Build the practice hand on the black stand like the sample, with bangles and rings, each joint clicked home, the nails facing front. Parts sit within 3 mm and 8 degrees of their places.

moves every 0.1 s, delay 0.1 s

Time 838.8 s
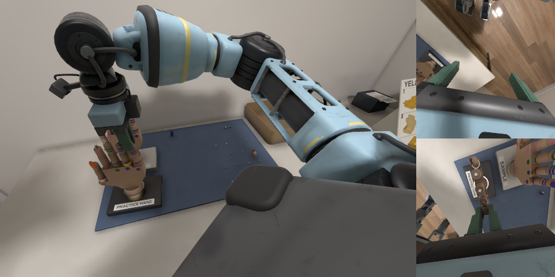C539 R454569326497600506483493598014e526529349 L432532227501600500438501422110e392515173 E448540

hold
R500508501
hold
hold
R501513501
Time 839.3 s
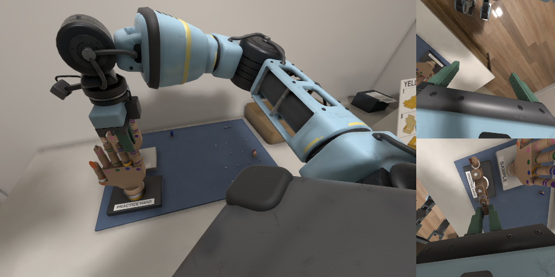C539 R454570326497600506483493598014e526529349 L432532227501600500438501422110e391515173 E448540

R501518501
R500516501
R500512501
R500505501e501498500
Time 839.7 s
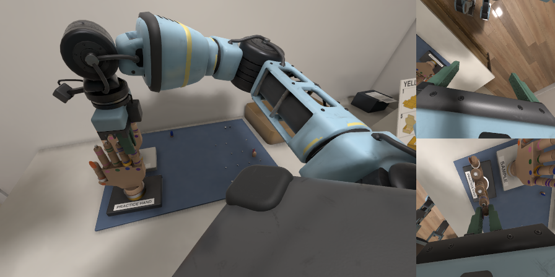C539 R453572326496600506483493598014e527530350 L432532227501600500438501422110e391515173 E448540

R501498501
R501497501
hold
hold
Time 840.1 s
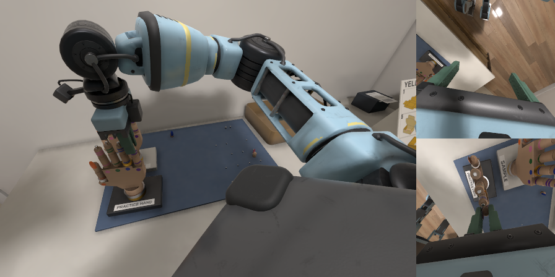C540 R454572326497600505483494598014e527529349 L432533227501600500438501422110e392515173 E448540

R500501500
R500505500
R500504500
R500502500500500499518
R500501500
